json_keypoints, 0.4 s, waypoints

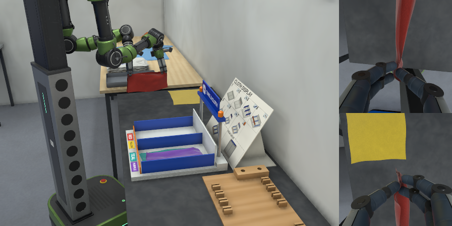R 513 -107 207, 18 -11 -98, -48 -88 1, 0, tips 0 -1 143, 12 18 144, -12 12 146. L 337 -15 207, 1 2 -100, -47 -88 -2, 0, tips 0 9 145, 12 -6 147, -12 -8 147. Base. Camera -651 -1666 795, 56 72 -41, 79 -62 -2
{"right": {"points": [491.5, -93.8, 324.5, 517.8, -98.7, 207.1, 508.2, -116.2, 207.3], "thumb": [0.0, -1.0, 142.9], "index": [11.5, 17.7, 144.4], "middle": [-11.5, 11.5, 145.8]}, "left": {"points": [335.6, -18.0, 327.3, 331.9, -24.2, 207.1, 341.3, -6.6, 207.6], "thumb": [0.0, 8.6, 145.3], "index": [11.5, -6.4, 147.1], "middle": [-11.5, -8.3, 147.3]}, "base": [0.0, 0.0, 0.000]}

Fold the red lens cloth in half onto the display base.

{"right": {"points": [489.0, -98.6, 329.1, 516.5, -104.8, 212.0, 506.9, -122.4, 212.4], "thumb": [0.0, 6.8, 138.9], "index": [11.5, 16.0, 143.5], "middle": [-11.5, 2.3, 142.6]}, "left": {"points": [333.2, -25.3, 332.5, 329.0, -32.2, 212.4, 338.5, -14.6, 212.7], "thumb": [0.0, -4.9, 139.1], "index": [11.5, 5.5, 141.5], "middle": [-11.5, 4.4, 141.7]}, "base": [0.0, 0.2, 0.000]}
